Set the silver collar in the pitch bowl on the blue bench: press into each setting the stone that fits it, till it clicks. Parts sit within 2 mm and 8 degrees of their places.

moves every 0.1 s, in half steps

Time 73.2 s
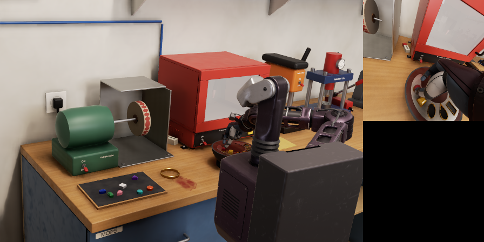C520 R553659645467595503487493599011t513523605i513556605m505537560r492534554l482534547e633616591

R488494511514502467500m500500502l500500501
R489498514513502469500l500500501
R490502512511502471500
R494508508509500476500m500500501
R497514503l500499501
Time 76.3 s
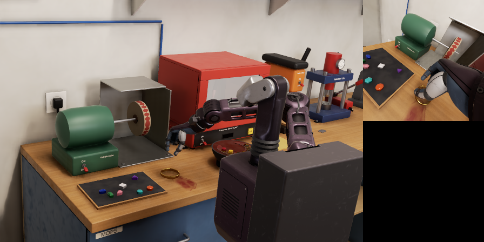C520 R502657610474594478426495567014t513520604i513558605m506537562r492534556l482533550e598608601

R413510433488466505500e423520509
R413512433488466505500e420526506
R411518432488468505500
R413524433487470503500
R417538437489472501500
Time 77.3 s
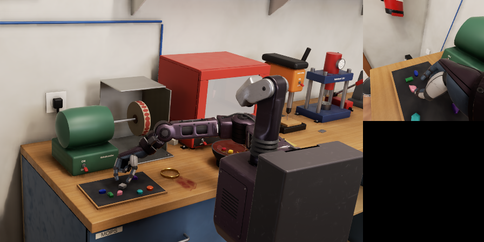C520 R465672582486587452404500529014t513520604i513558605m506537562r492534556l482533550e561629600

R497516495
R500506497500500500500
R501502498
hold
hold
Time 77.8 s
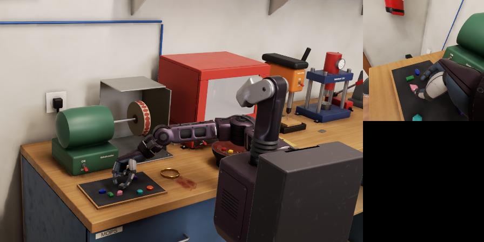C520 R465675581486586452404500529014t513520604i513558605m506537562r492534556l482533550e560629599

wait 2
R499508492
R499516486500502500500
R498522483500504500500
R497522485
R499520489
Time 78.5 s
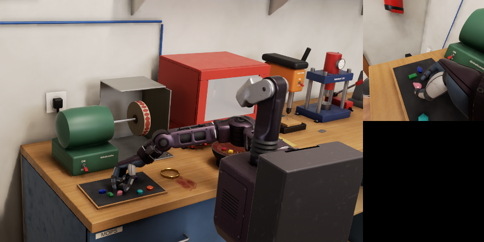C520 R465679579485586452405500530014t513520604i513558605m506537562r492534556l482533550e559630599

R499512494
R500506497
hold
hold
Rt500504500i500495500
hold
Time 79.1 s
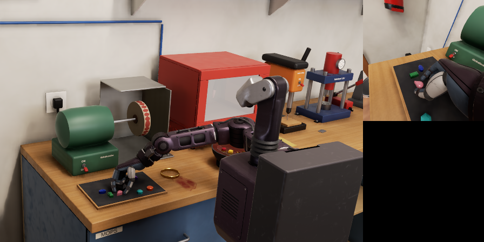C520 R464681578485586452405500530012t513522604i513556606m506537562r492534556l482533550e559631599

Rt499504500i500494500
Rt499504500i500494500
Rt499504500i500494500
Rt500504500i501493500
Rt500502499i501495498
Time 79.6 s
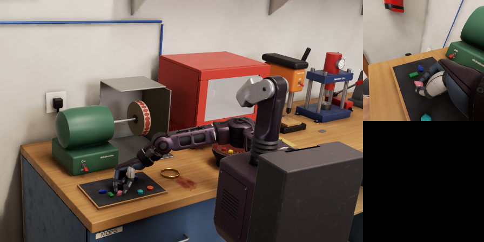C520 R464680578485586452405500530006t513525605i513551607m506537562r492534556l482533550e559631599

Rt500507498i501492497m500500498r500500498l500500498
R500500497t500508497i501492496m500500497
R500494497t500509498i501492498r500500497
R498488499t500507498i501493498m500500497l500500498
R498480499t500506499i501495499r500500498
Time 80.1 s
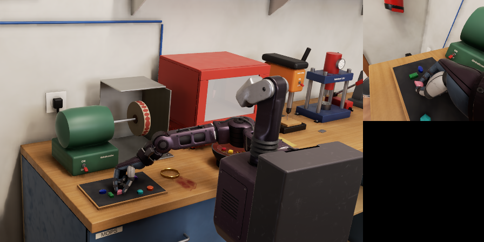C520 R464680578485586452405500530005t513526604i513550606m506537559r492534553l482533548e559631599

R500476497m500500497r500500498l500500498
R500478497r500501498
R500484497m500500499
hold
hold
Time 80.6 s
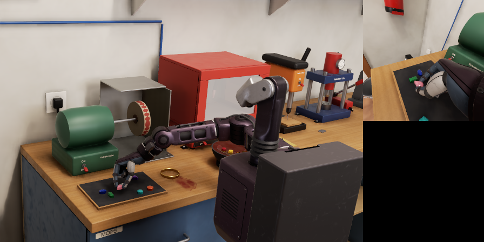C520 R464675578485586452405500530005t513526605i513550606m506537557r492534551l482533546e560629599

hold
R509488502500506500500
R519476508500512500500e522460505
R534464515500520500500e533442507
R543460520501526498500e547434505
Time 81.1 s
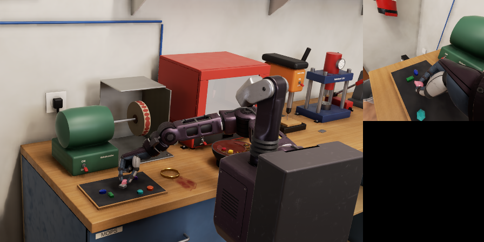C520 R469670581480586454408500540005t513526605i513550606m506537557r492534551l482533546e564622600

R555458527500534500500
R561458533500538500500
R566462534500538500500
R567468532501540498500
R567474532500540500500
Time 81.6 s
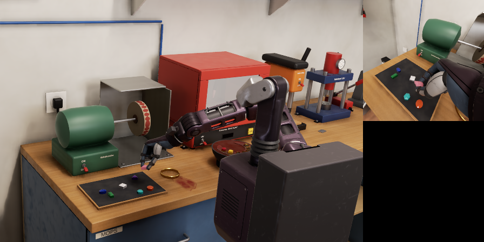C520 R485661590466587464427500568005t513526605i513550606m506537557r492535551l482533546e580608600

R567478535498540499500
R567484535498538499500t501506498i500494498
R567486535501538498500t502507498i501493498l500501500e561490496
R567488535501538498500t501508498i501492498m500500499r500501499l500501499e558490493
R569490533500540500500t501509498e553494492
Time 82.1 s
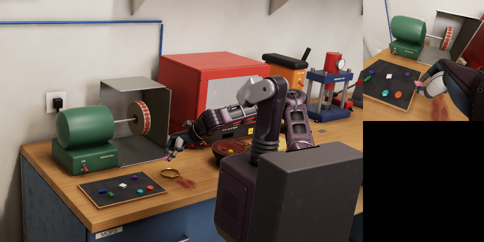C520 R501657599456587476451500587005t514526604i513550606m506537557r492535550l482534546e597605600

R569494533498540499500i501491497m500500498r500501498l500500499
R569494536501540498500
R569496536501538498500t500508498l500500499
R569498536500538500500
R567500535498538499500e541502488
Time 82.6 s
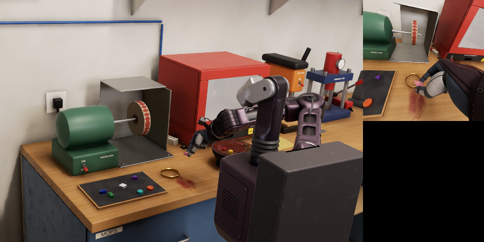C520 R521656611450586494488500599005t513526605i513550606m506537555r492536549l482534544e611607598

R567500535500540497500t500507498i501493498e539500488
R567500535501540498500t500508498i501492498e539504488
R569500536501540498500e539506488
R570500537500540500500
R569498536500538500500i501492497
